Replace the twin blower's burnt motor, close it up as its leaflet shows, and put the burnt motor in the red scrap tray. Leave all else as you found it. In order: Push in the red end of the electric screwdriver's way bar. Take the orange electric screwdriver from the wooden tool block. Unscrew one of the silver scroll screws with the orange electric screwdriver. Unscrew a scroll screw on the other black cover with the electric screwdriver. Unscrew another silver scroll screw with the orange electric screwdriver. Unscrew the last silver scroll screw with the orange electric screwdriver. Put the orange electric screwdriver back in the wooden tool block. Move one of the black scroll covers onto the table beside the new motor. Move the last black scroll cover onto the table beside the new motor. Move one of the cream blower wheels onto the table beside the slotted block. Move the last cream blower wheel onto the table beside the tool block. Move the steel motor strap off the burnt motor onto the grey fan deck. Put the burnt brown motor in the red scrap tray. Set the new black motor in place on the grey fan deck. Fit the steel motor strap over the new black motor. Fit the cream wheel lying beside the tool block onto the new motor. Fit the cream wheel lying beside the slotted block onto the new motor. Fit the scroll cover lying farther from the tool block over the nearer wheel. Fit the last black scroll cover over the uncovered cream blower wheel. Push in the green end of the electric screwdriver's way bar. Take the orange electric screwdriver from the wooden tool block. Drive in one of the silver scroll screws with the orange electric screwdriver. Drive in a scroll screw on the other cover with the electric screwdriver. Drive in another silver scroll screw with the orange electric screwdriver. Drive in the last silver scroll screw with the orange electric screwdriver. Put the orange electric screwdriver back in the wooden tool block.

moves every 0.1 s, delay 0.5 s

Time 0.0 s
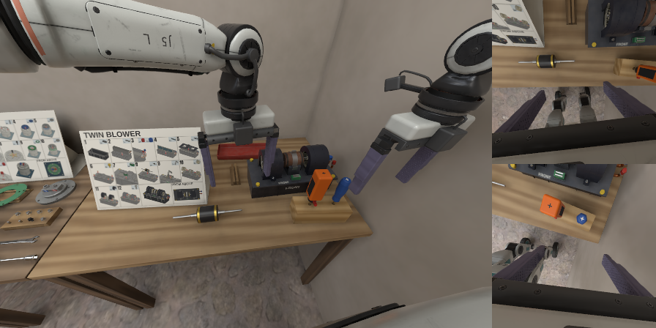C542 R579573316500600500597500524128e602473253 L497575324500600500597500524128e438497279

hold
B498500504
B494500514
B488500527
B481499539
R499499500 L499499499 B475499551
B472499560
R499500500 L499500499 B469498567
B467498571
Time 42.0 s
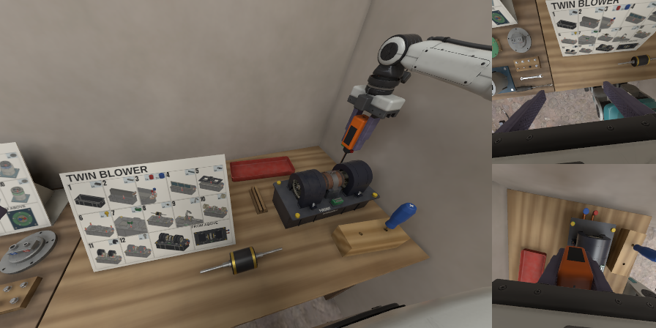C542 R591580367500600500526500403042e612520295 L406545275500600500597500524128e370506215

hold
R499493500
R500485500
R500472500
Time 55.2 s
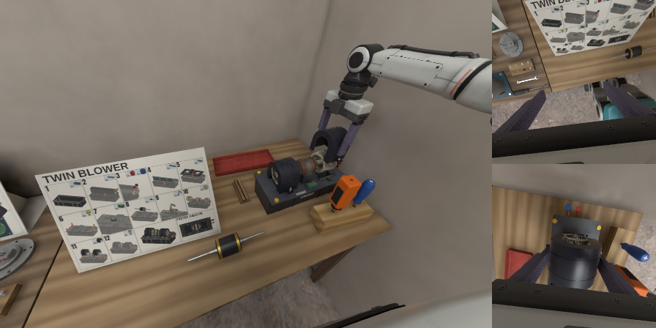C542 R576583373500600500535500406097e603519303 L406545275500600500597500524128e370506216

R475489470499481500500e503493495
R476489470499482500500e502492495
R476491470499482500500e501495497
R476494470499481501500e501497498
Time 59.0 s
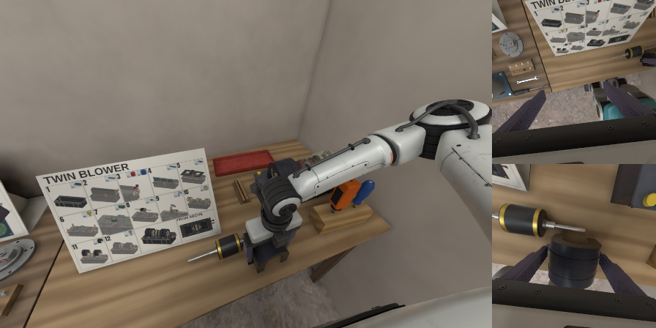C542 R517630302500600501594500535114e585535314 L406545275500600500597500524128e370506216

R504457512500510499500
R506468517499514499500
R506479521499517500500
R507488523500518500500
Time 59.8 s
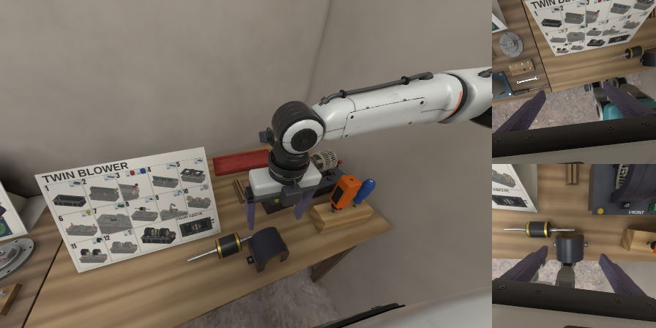C541 R519595308500600501598500518114e593517308 L406544275500600500597500524128e371506216

R506495522500517500500
R507495522500517499500
R507495522500518500500
R507495522501518500500
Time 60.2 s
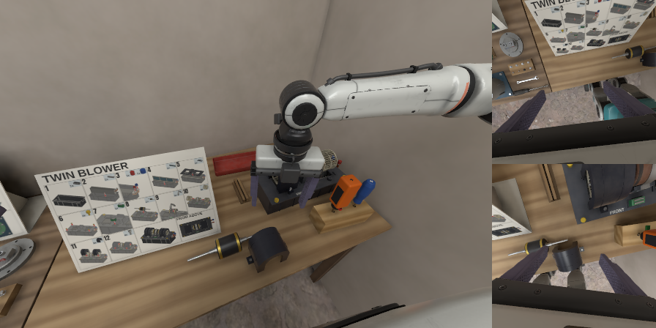C542 R522592318500600500600500491114e596516306 L406544275500600500597500524128e371506216

R507495522501517500500
R506495522500517500500
R506496522500518500500
R506496522500518500500
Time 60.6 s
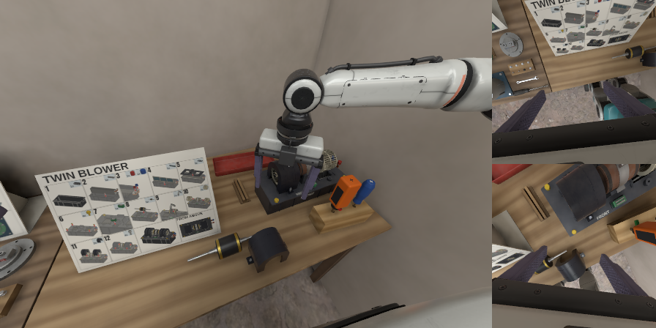C542 R525590327500600500593500464117e597515305 L406545275500600500597500524128e371506216

R507495521500517500500
R507495521501517500500e495495501
R506495522501517500503
R506494522500517500500
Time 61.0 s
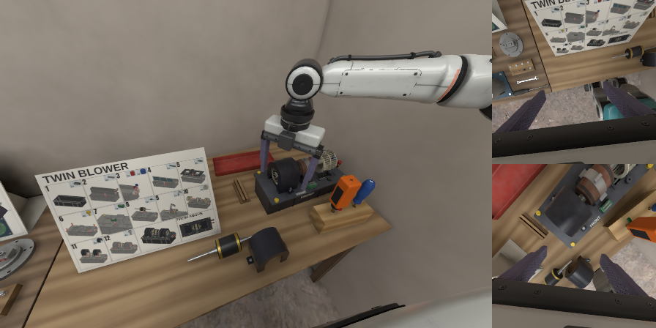C542 R528588337500600500580500440117e597515305 L406545275500600500597500524128e371506216

R507496522500517500500
R506501520501516500500
R505506516501513499500
R503509510500507500500
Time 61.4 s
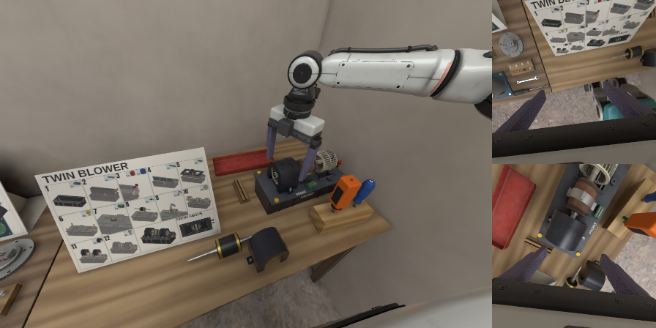C542 R531585347500600500561500421117e595515306 L406545275500600500597500524128e370506216

R501510504500503500500
R501506501
hold
hold
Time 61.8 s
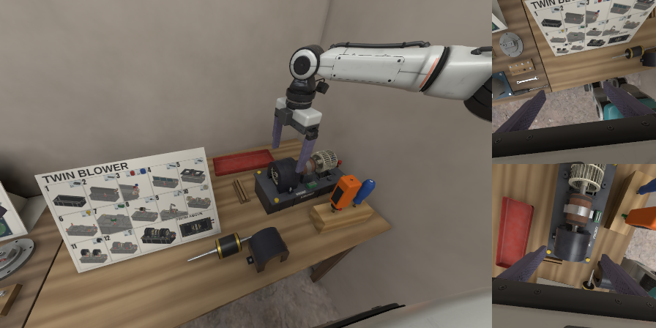C542 R534585356500600500539500408120e592515307 L406545275500600500597500524128e371506216

R500505500
R500512500
R500521500
R499528500e500508502
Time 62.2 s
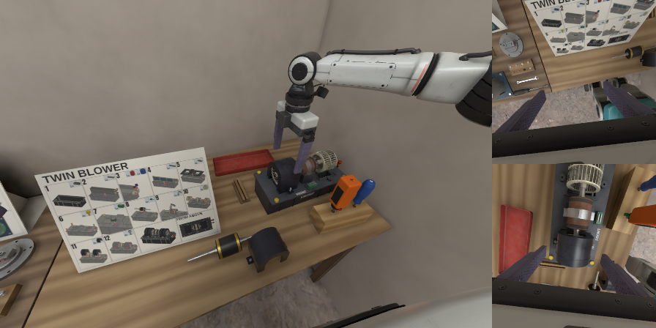C542 R535588358500600500535500406120e591516308 L406545275500600500597500524128e371506216

R500531500
R500530499
R500523499
R499514500
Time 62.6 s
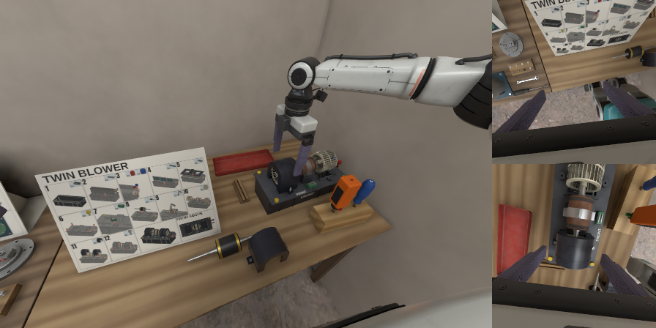C542 R535591357500600500535500406120e592517309 L406545275500600500597500524128e371506216

R499507500
hold
hold
R501499500500500500460
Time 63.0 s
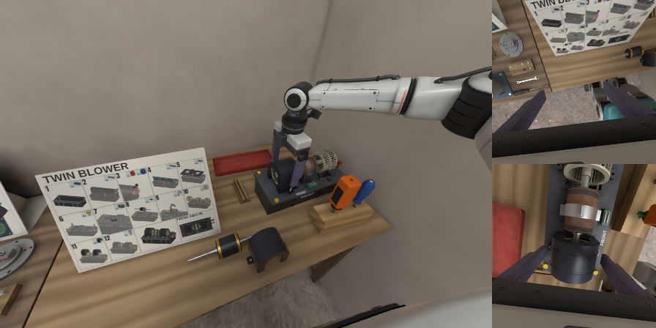C542 R535605357500600500535499406120e591522310 L406545275500600500597500524128e371506216

R501499500500500500460
R500500500500500500460
R499500500500500500460
R500500500500500500460
R500500500500500500490
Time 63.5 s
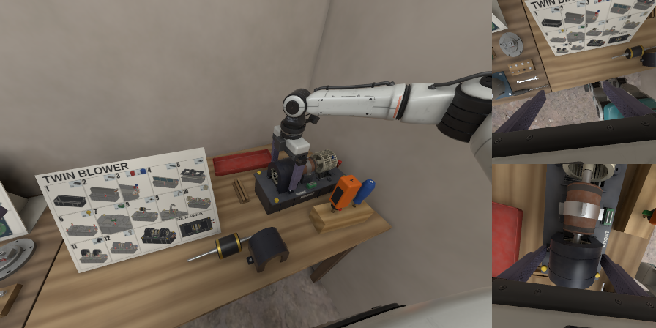C542 R535607357500600500535500406120e591524310 L406545275500600500597500524128e371506216

R500500500500500500490
R500498500500500500490
R500495500
R500493500
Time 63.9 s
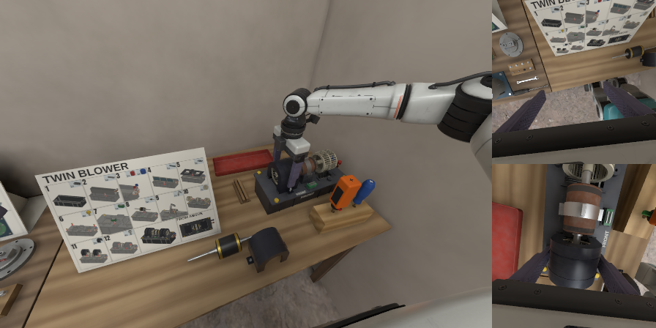C542 R535607357500600500535500406097e591524310 L406545275500600500597500524128e371506216

R500494500
R500496500
hold
hold
hold
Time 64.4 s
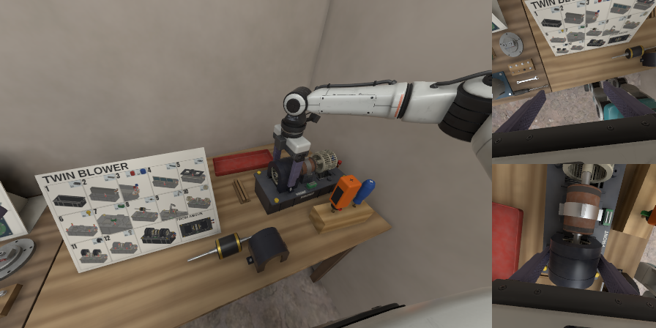C542 R535606357500600500535500406097e591524310 L406545275500600500597500524128e371506216

R500493500
R500485500
R500473500e500486497
R500462500
R500455500
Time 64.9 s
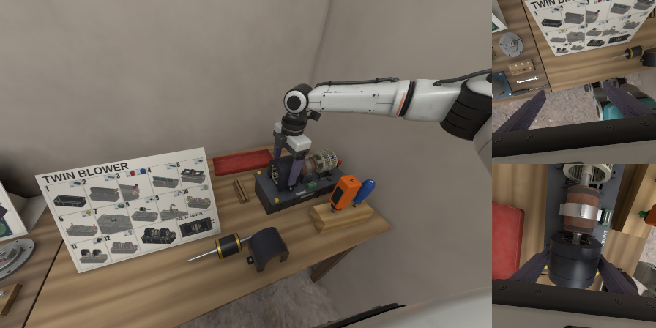C542 R535605357500600500535500406097e591523310 L406545275500600500597500524128e371506216

R499453499500499500500
R497454497500498500500
R493462492500496500500e495482496
R484483482500490500500
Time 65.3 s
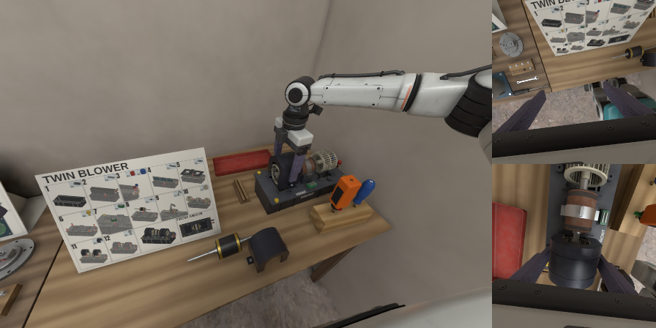C542 R535598357500600500535500406097e592520309 L406545275500600500597500524128e370506216

R477504473500484499500
R473514469500482499500
R471515469499481500500
R472515468499481501500
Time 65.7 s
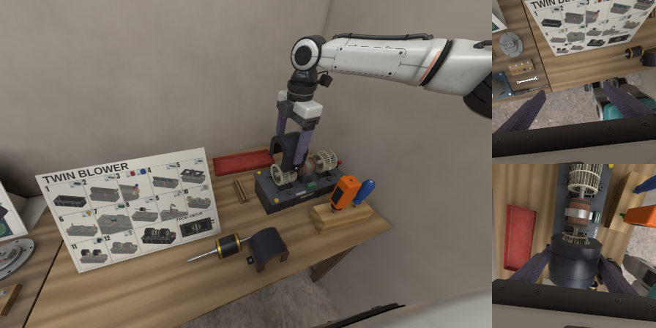C542 R534578357500600500536500407097e591513307 L406545275500600500597500524128e370506216

R472515468499482501500e489500504
R472514468500482501500
R472514468500481500500
R472514469500481500500
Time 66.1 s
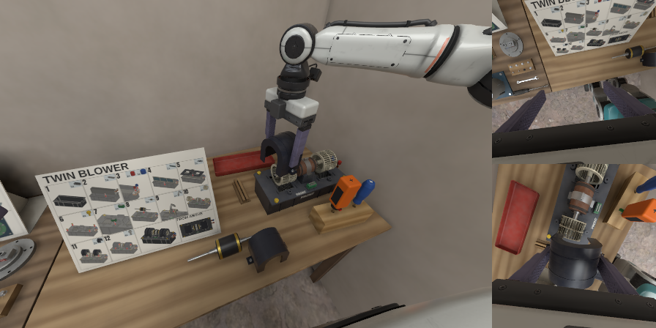C542 R525576346501600501555500416097e589510307 L406545275500600500597500524128e370506216

R472514469499482500500
R472514468499482500500
R472515468500482501500e474502505
R472514468500482501500e472501504
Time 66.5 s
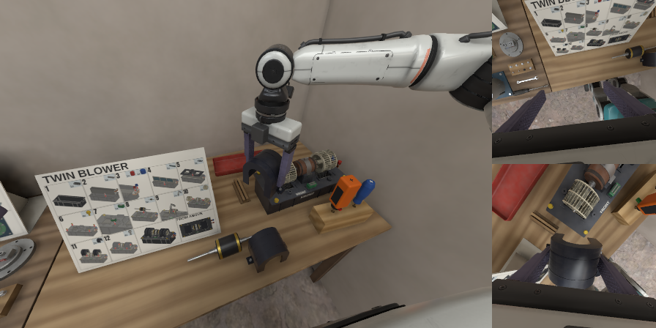C542 R512583332500600500576500436097e584510310 L406545275500600500597500524128e371506216

R472514468500482500500
R472514468500481500500
R472514469499481500500
R472514469499482501500
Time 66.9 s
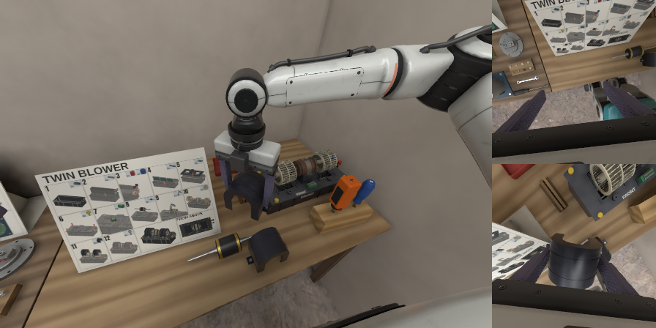C542 R499589318501600500592499460097e573512313 L406545275500600500597500524128e371506216

R472515469500482501500
R472515468500481501500
R473517469500482500500e462508493
R476527472500485500500e465513493
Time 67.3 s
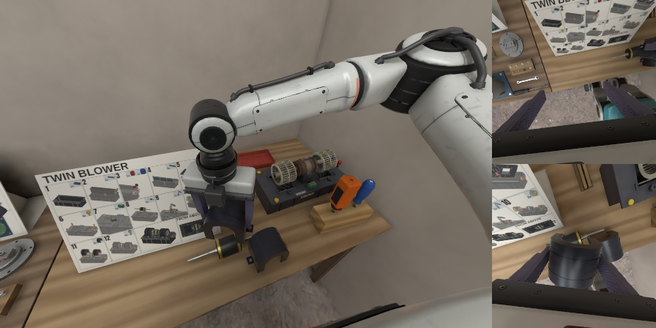C542 R487596304501600501599499488097e559514315 L406545275500600500597500524128e371506216

R481537478500487501500e471519494
R489542488500492501500
R496542496
R500533500
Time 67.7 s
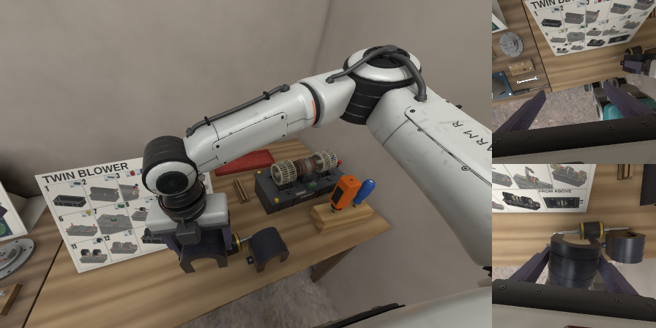C542 R474603291500600500599500517097e543518315 L406545275500600500597500524128e371506216

R501522500
R500515500
R500511500500500500517
hold
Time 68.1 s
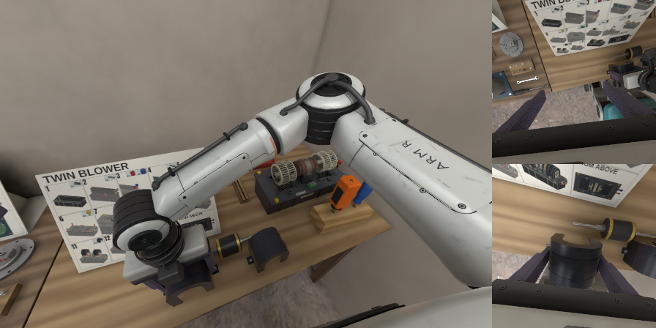C541 R466618281500600501594500535097e530526312 L406545275500600500597500524128e371506216

hold
hold
hold
R500500500
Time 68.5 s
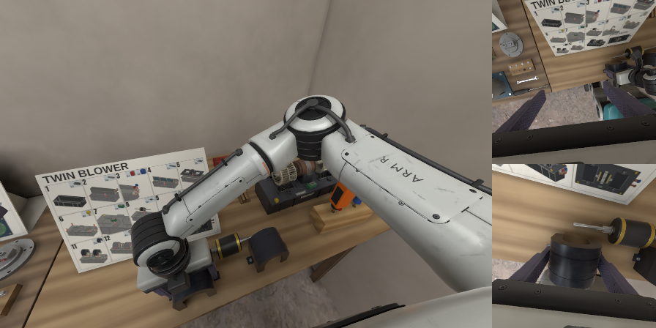C542 R466629281500600500594500535097e528533312 L406545275500600500597500524128e371506216

hold
hold
R500494500
R500487500
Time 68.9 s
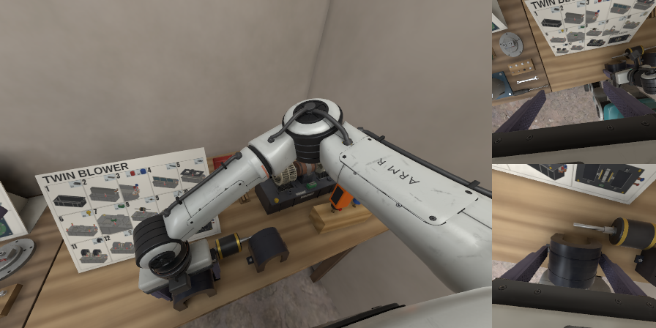C542 R466631281500600500594500535114e528534312 L406545275500600500597500524128e370506216

R500475500
R500463500e505478500
R501454501e508473500
R502451502500501500500e511473500
R508452509500505500500e517474501
R515457516499510499497e525477503
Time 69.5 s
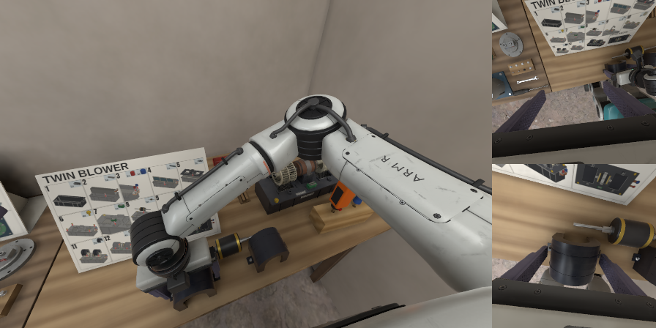C542 R466627281500600500594500535114e528532312 L406545275500600500597500524128e371506216

R521470524499514499500e530482504
R525482528500516499500e535490506
R526491530500517500500e535494505
R527495531500518500497e534497504
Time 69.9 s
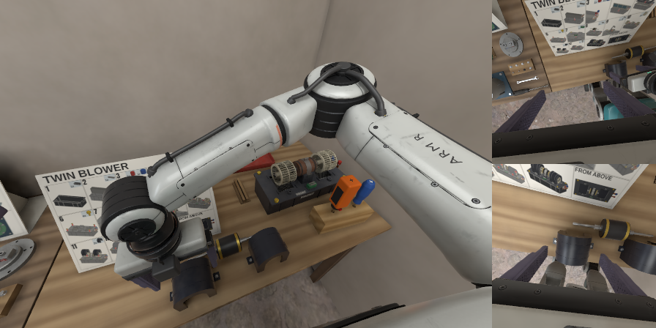C541 R466606282499600501594500534114e532521312 L406545275500600500597500524128e371506216

R527496531500518499500
R527496531500518499500
R527496531500518500500
R527496531500518500500
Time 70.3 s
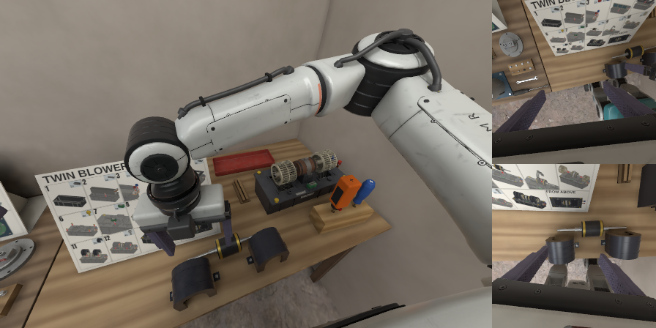C542 R476594292499600500599501512111e545514314 L406545275500600500597500524128e371506216

R527496531501518499500
R527496530501518499497
R527496530500517500500e525497494
R527496531500517500500
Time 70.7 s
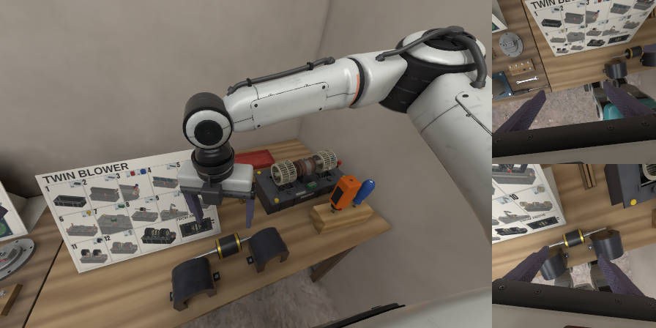C542 R488592306500600500599500484109e561513315 L406545275500600500597500524128e371506216

R526496531500518500500
R527496531500518499497
R527496530500518499500
R526496530501518500500
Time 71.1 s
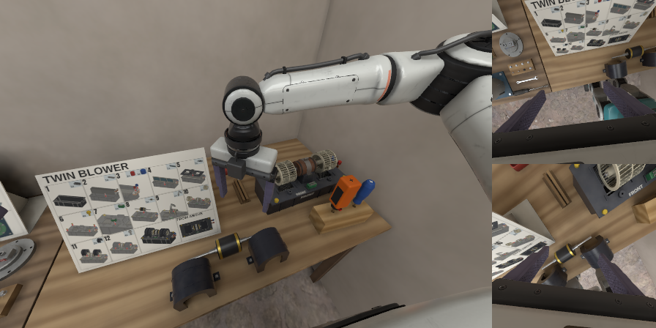C542 R501590319500600500591500458109e574514314 L406545275500600500597500524128e371506216

R527496530501517500500
R527495531500517499500
R527496531500518499500e507500497
R526497530500518500497e507500497
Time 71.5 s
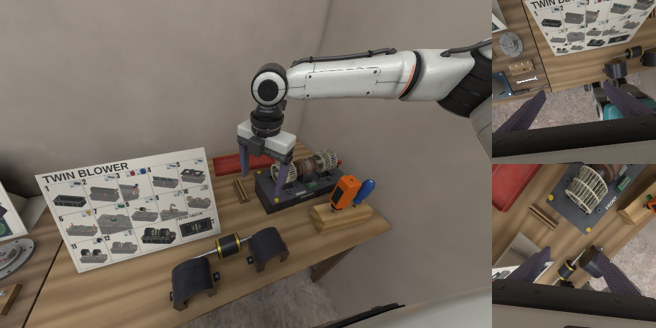C542 R513589333500600499576500435103e583514311 L406545275500600500597500524128e371506216

R523501526501515500500e505501498
R519507520501512500500
R510509512501507500500
R504510505
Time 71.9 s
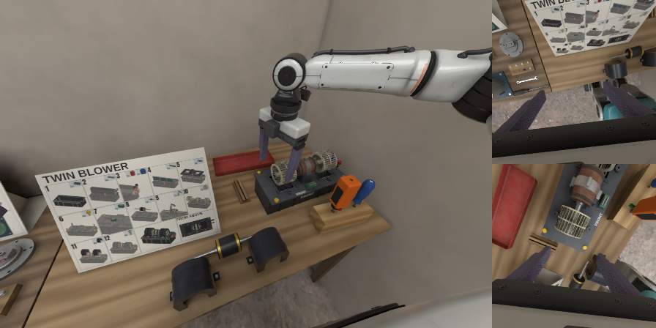C542 R525587347500600499555500417103e589515309 L406545275500600500597500524128e370506216

hold
R500502500
hold
hold
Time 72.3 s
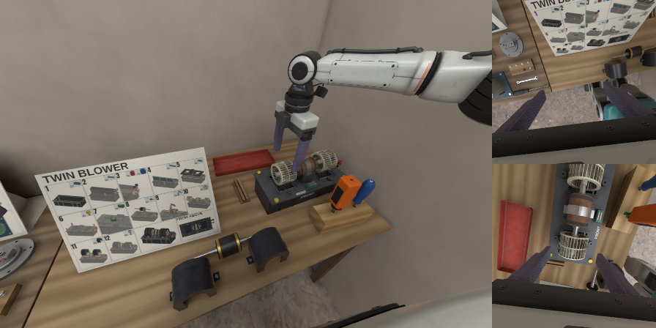C542 R534588357499600500536500407100e592516308 L406545275500600500597500524128e371506216

R500504500
R500510500
R500518500
R499524500
R499527500
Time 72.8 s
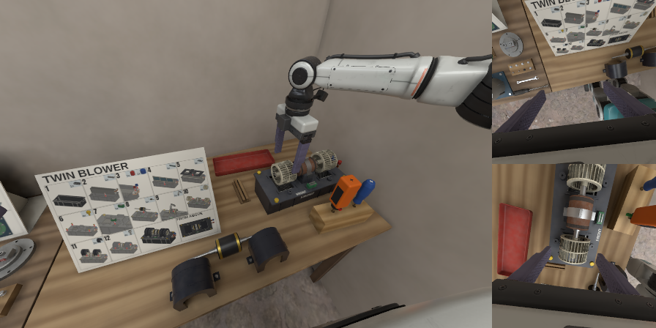C542 R535590357500600500535500406100e592517308 L406545275500600500597500524128e371506216

R500526500
R500519500500501500500
R500512500e498500501
R500505500500500500500e498499501
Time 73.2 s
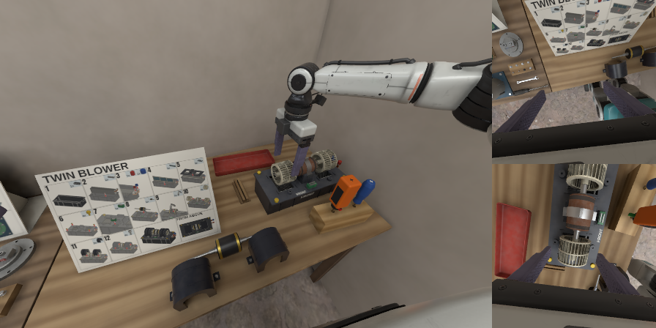C542 R535594357500600500536500407100e592519309 L406545275500600500597500524128e371506216

hold
hold
R500500500500500500460
R500500500500500500460
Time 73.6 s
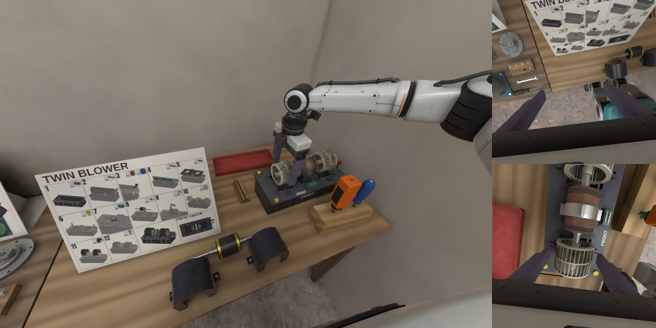C542 R535605357500600500535500406100e592524310 L406545275500600500597500524128e371506216

R500500500500500500460
hold
R500500500500500500460
R500500500500500500490
